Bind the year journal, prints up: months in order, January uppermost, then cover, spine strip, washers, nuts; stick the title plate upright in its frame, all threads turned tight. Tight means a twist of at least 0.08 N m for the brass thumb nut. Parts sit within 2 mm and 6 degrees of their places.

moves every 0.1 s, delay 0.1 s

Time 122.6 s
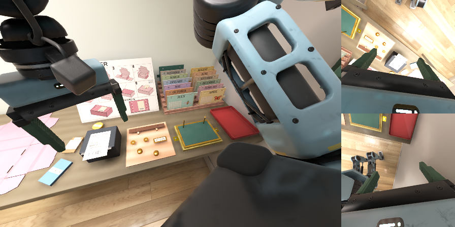C541 R595530316500600500577500564110e521497316 L461546289501600500423500436110e412504230 E461541

hold
L500501500
R500501500e499498500 Le499498500
Re498496501 Le499495500
Re498494501 Le499493500
Re497493501 Le498493500
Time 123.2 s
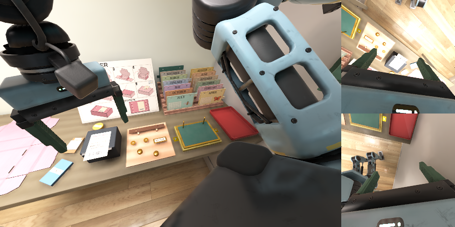C541 R595532316500600500577500564110e521498316 L460548289501600500423500436110e411505231 E461541

Re497491500 Le498491500
Re497490500 Le498489499
Re497490501 Le499489499
Re497491501 Le499490500
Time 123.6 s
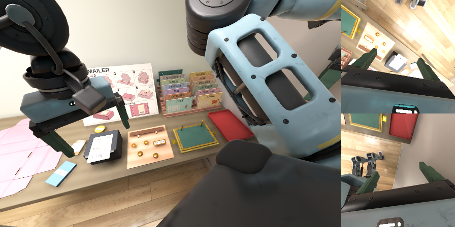C541 R593539317500600500577500564110e519501318 L459555291501600500423500436110e410508232 E461541

Re498491500 Le499491500
R500500500e498491500 L500500500e499491499
R500499500e499493500 Le500492499
Re499495500 L501499500e500495500
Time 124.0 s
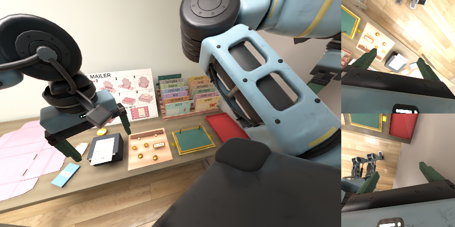C541 R592547319500600500577500564110e516505320 L458563292501600499424500436110e408512234 E461541

Le500498500
hold
hold
hold
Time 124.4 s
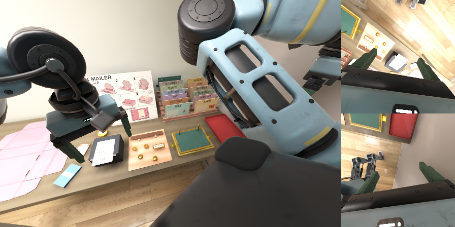C541 R592550320500600500577500564110e516506320 L457566293501600499424500436110e407513234 E461541

hold
R501497498499500498460
R502494494497501496460
R502489489495502492460
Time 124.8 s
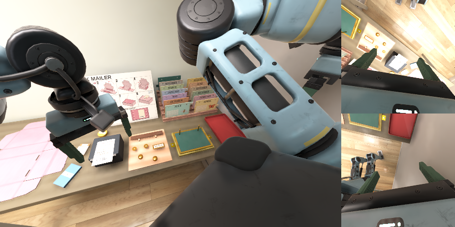C541 R592549319502600499577499564102e515506320 L457565293501600500424500436110e407513234 E461541

R504485484493502488460
R505482481491503486460
R505480480490503485460
R504479480490503485471
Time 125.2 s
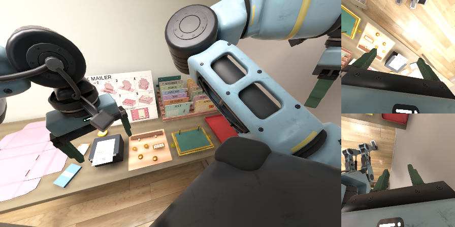C541 R594542312520597487579492561044e511511320 L457565293501600500424500436110e408513234 E461541

R503478480490504485500e487517498
R502478481489504485500e489517498
R501478481489504485500
R499478482489504485500
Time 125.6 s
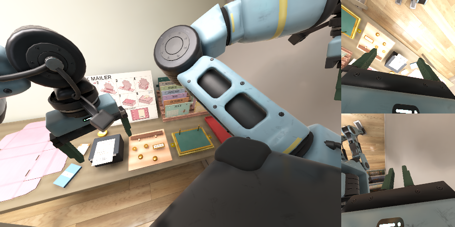C541 R595532303540587472579483559022e505519319 L457565293501600500424500436110e408513234 E461541

R497477483489504486500
R496477484489504486500
R494477484489505485500
R492477485489505485500
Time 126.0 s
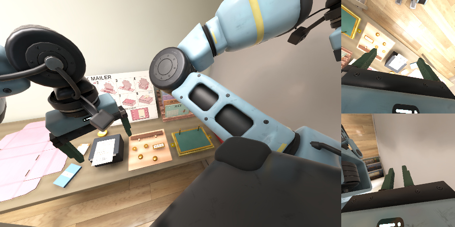C541 R593521295557568454577473557022e501531319 L457565293501600500424500436110e408513234 E461541

R490477485489505486500e494522498
R488476486489505486500
R487476487489505486500
R485477488489506486500
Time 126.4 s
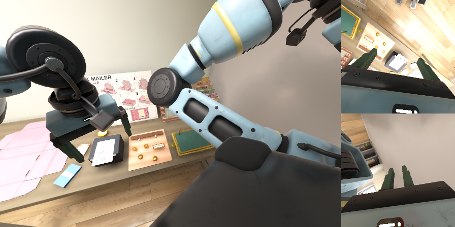C541 R589512290565549442575467557022e500538318 L457565293501600500424500436110e408513234 E461541

R483477489488506486500 L500500500
R481478490488506487500
R479478490489507487500
R479480492490506487500
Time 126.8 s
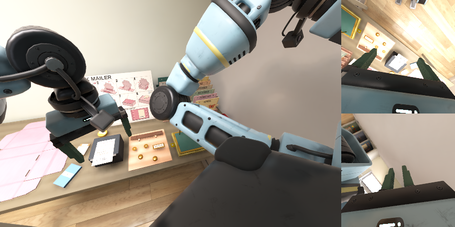C541 R581502285567524430573461557022e500550318 L457565293501600500424500436110e407513234 E461541

R481482494491506489500e501519498
R486487495493505492500
R491492497496503495500
R496497498498501498500
